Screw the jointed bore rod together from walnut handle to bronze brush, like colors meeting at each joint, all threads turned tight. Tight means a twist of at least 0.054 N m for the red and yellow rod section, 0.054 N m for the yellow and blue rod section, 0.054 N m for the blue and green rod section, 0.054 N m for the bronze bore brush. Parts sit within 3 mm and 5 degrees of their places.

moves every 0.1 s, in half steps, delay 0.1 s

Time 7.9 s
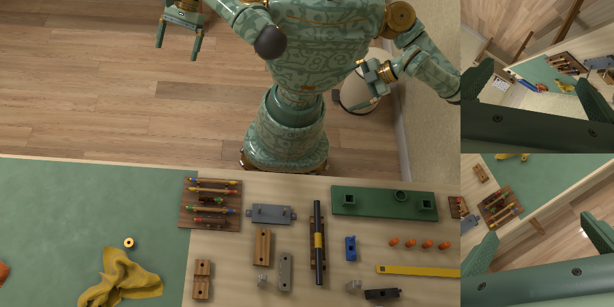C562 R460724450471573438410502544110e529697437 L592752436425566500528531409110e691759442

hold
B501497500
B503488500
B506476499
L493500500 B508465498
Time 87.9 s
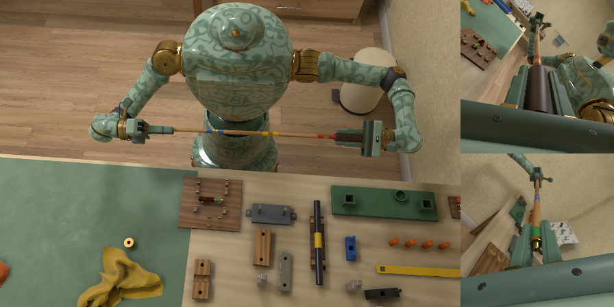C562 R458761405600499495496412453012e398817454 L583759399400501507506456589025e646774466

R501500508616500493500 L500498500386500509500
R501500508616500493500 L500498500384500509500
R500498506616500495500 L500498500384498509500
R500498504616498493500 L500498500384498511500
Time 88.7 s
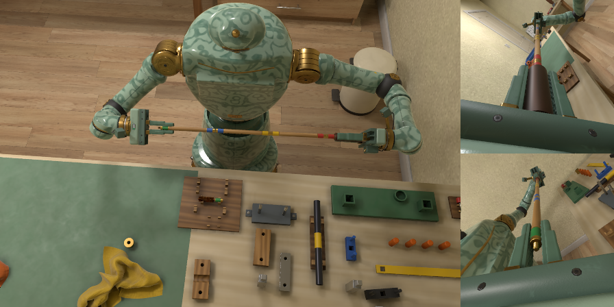C562 R458761407600499493496563422012e391813459 L583759399400501507502596527025e644781464

R500500502616498493500e479478512 L500498502384500509500
R500498502616498493500 L500498502384502509500
R500498502616498493500 L500498500386502509500
R500498502616498493500 L500498502386502509500
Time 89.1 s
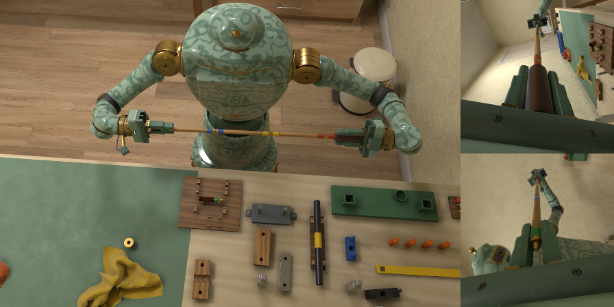C562 R458761407600499493501600499012e386809463 L583759399400501506497582442025e641790461

R500500502614496493500e477468514 L500498502384502509500
R500500502614496493500 L498498502384502509500
R500498502616498493500 L498498502384502509500
R500498504616498493500 L500498502386500509500
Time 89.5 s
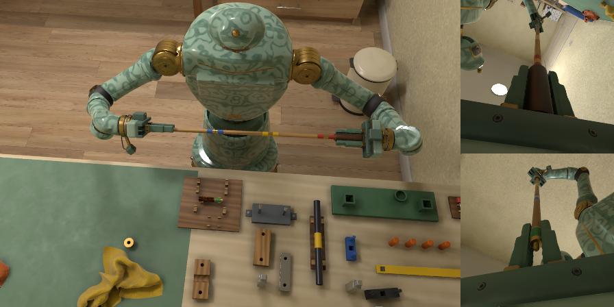C562 R458761407600499493506564576012e381801467 L583759399400501507493508401025e636799455

R502500502616498493500e477456516 L500498502386500509500
R500500502616498493500 L500498500384500509500
R500500502614498493500 L498498500384500511500
R502498504606496494530 L500498500392500510500
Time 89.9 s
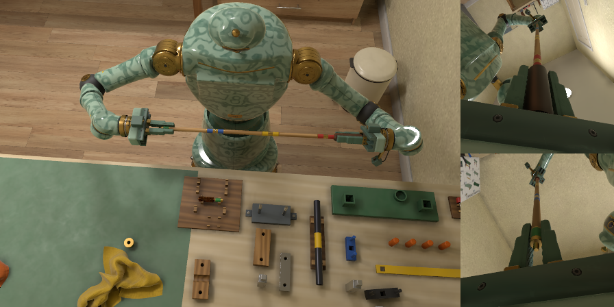C562 R458761407600499493507492599012e375791471 L583759399400501508493436423025e631804451

R502500502566498497500 L500498500432498507500
R500500502522498498500
hold
R500498502492500501500 L500498502508500501500
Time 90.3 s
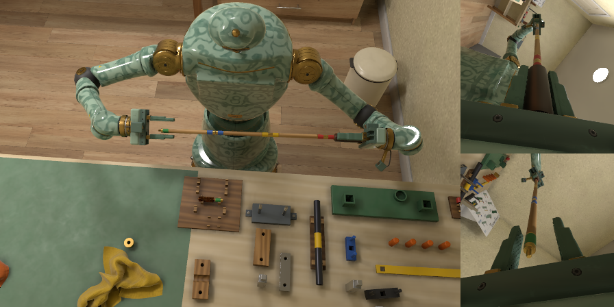C562 R458761407600498494504444583042e373783473 L583759399400501507496406465025e629807449

R500498502452500504500e508526493 L500498502548500500500
R500500502408502507500 L500498502590500497500
R500500500390502506500 L500498500610500496500
R500498502386500507500 L500496500612500496500
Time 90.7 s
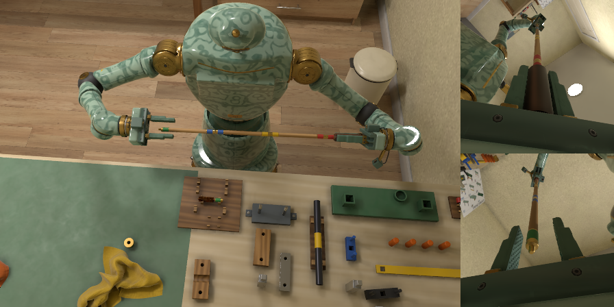C562 R458761407600499493506487599042e374788471 L583759399400501507494432427025e631805450

R500498502386502507500e527554480 L500498502612500496500
R500500500388502506500 L500498502612498496500
R500500502388502508500 L500498500612498496500
R500498502386502509500 L500498500614500495500
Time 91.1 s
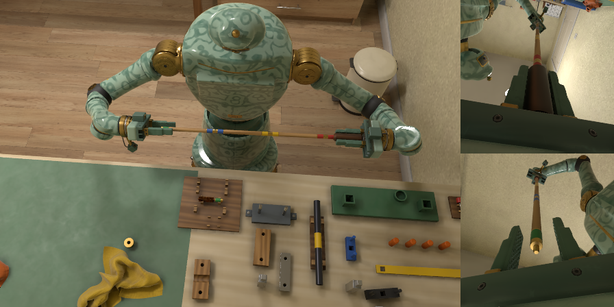C562 R458761407600499494505567574042e380800467 L583759399400500507493512401025e635800455

R500498502388500506500e531538480 L502498502612500496500
R500500500388500506500 L502498502612500494500
R500500500386502507500 L500498502614500493500
R500498502386502507500 L498498500612498494500
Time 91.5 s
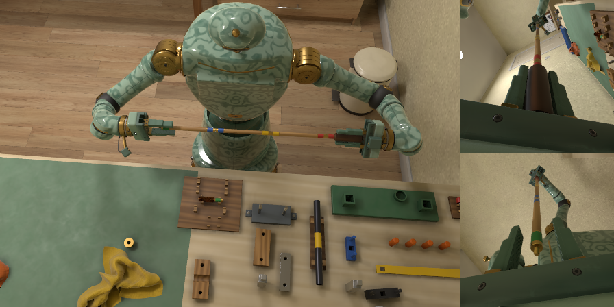C562 R458761407600499494502600508042e386808463 L583759399400500507496577436025e640792460

R500498502386502509500 L500498500612498496500
R500498502388502508500e523522482 L500496502614500495500
R500500502388500506500 L500498502614500495500
R500500500386500507500 L500498502612500496500
